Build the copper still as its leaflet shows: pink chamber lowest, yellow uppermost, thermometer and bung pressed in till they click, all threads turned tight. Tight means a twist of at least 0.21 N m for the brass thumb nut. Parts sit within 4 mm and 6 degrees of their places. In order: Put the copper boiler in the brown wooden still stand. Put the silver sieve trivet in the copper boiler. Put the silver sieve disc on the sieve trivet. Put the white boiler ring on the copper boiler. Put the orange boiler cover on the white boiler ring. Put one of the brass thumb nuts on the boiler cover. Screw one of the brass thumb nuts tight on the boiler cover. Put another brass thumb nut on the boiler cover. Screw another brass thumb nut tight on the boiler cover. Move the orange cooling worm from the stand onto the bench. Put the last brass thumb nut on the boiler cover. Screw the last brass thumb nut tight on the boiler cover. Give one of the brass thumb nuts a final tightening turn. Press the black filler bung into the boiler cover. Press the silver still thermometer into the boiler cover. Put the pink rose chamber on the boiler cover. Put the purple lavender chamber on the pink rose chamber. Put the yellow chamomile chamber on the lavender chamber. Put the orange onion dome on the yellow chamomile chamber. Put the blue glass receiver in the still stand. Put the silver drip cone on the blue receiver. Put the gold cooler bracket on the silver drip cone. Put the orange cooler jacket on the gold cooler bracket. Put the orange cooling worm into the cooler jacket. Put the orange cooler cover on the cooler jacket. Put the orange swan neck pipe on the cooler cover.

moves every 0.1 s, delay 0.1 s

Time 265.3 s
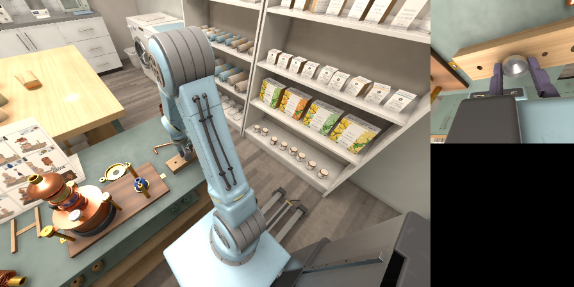C549 R462652364500600499576501565040e484532326

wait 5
R499500500
hold
hold
hold
R500493500
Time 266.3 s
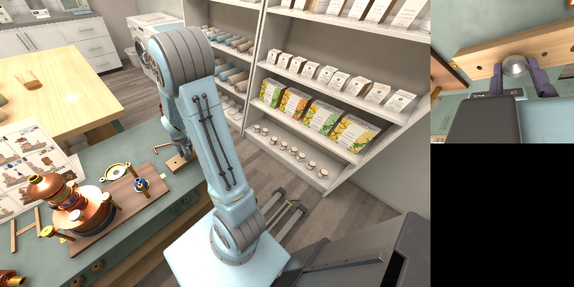C549 R462652364500600499576501565039e484532326

R499485499
R494480494
R488480488
R479482479
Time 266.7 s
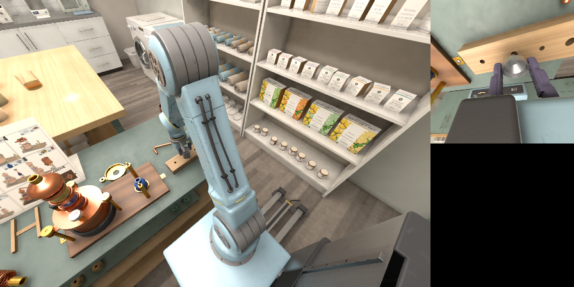C549 R461647363499600499576501565039e486530321

R471486472
R467490468500500499500
R466492467
R465493466
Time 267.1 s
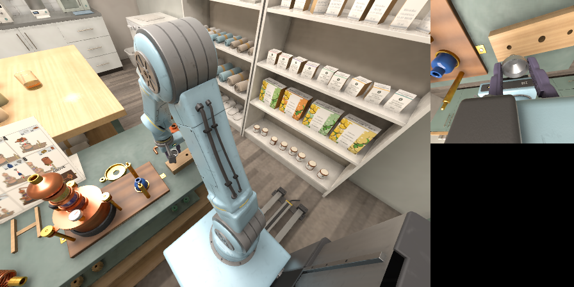C549 R449640352500600500576500564039e484527312

R466494467
R466495467
R467495467
R469496469
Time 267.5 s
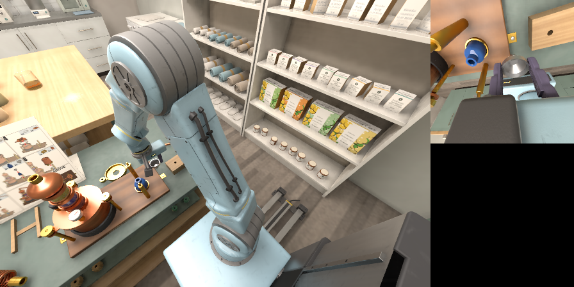C549 R434638337501600500576499564039e479526305

R472496472
R479497481
R487498488
R494499494
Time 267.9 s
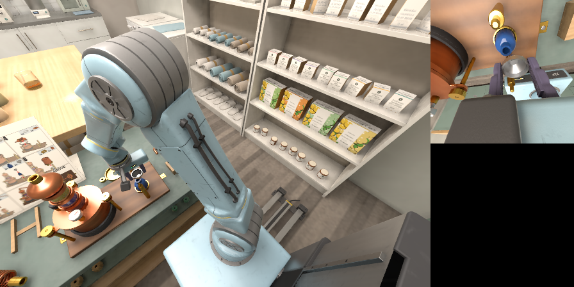C549 R422636325501600500576499564039e475527300

hold
hold
R500500500
hold
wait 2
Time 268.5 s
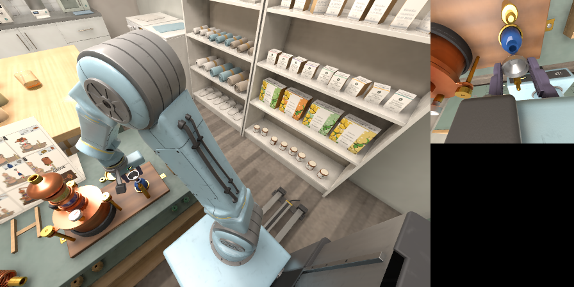C549 R420636324500600500576500565039e474528300

R499504503
R498509505
R498511504
R499510501
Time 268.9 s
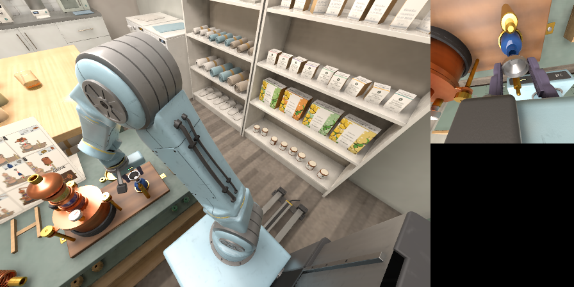C549 R420638325501600500576500565039e472528301

R500509500
R500508500
R500505500
hold
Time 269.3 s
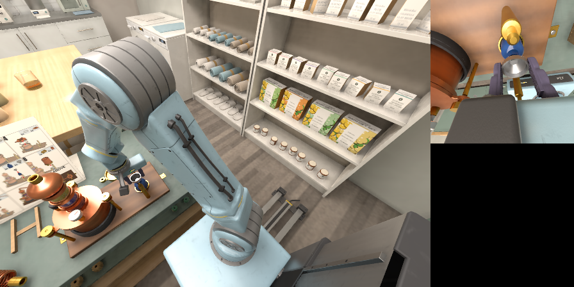C549 R420642325500600500576500565039e470530302

hold
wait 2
R500500500500500499512
hold
hold
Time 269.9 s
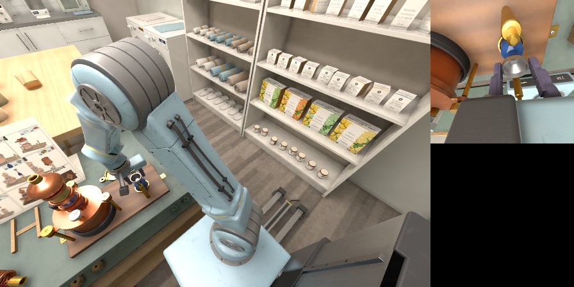C549 R420642325501600500576499564045e469530302

hold
R500496500
R499488499
R495478500500501501465
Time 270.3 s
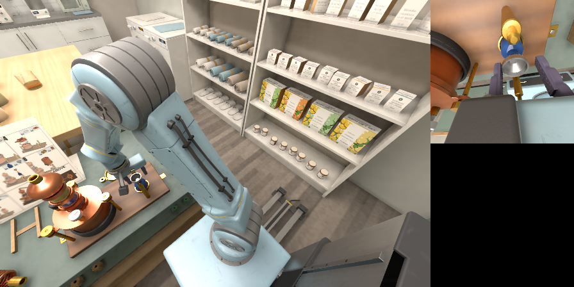C549 R420641325501600500576499565051e470530302

R490469504499503500500
R481469511499508500500
R468479518500515500500
R457491523500519500500
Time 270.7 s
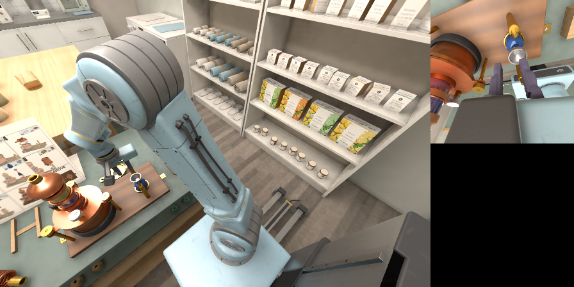C549 R413628328501600499582500557020e473528300

R453502525500520500500
R454510526500521500500
R454517525500521500500
R458524523500521501500
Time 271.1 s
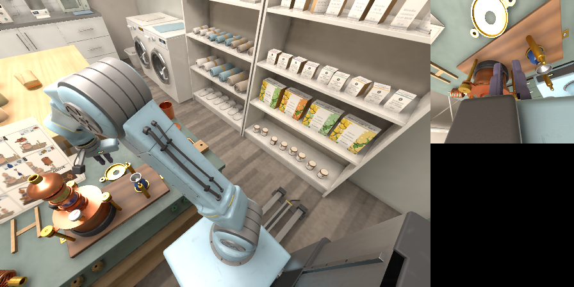C549 R393630339501600499596499529016e458538305

R463531521500521501500
R470538517501520501500
R478543511501519501500
R487539506500516501500
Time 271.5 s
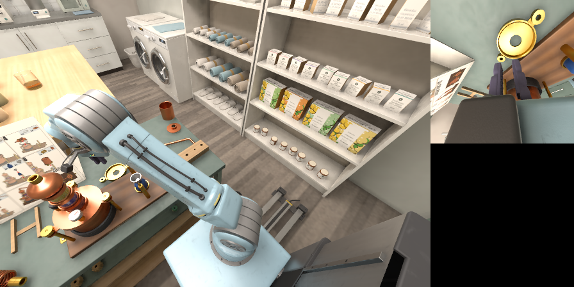C549 R378644347501600500600499498016e442554310

R495529504500511500500
R499517501500507500500
R500507499
hold
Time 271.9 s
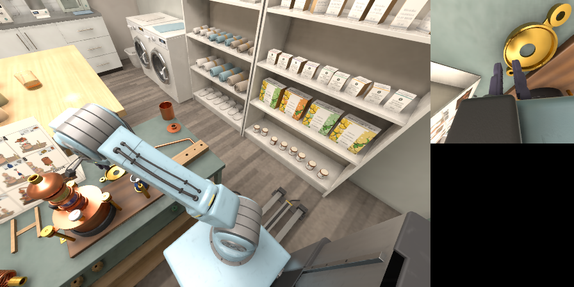C549 R376655349500600500599499483016e436562311

R500500500
hold
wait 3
R500507501
R501514502
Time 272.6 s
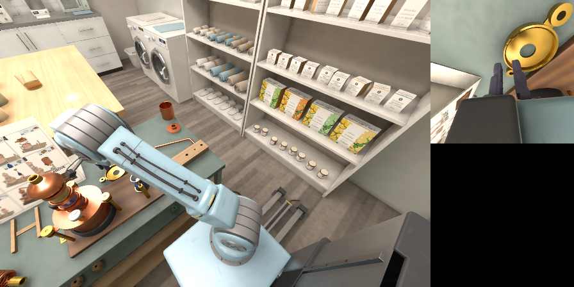C549 R376655349500600500599500483016e435562311

R502515501
R503511500
hold
hold
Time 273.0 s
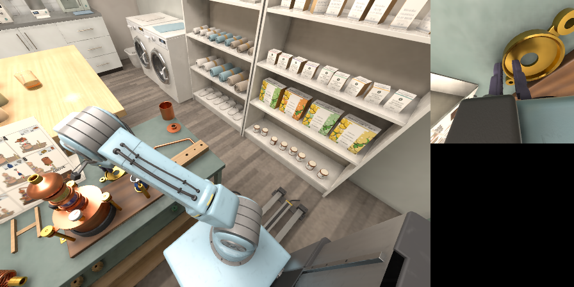C549 R377661349500600500599500483016e434564312

R500500499
R500500500501500500484
R500500500
hold
